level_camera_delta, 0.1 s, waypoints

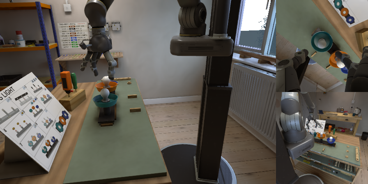R -173 220 841, 0 100 0, -75 0 66, 89, tips 0 -57 176, 30 124 157, 0 55 178, -30 125 157. Base. Camera 476, -1 35 94, 100 3 0

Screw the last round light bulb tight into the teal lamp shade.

done
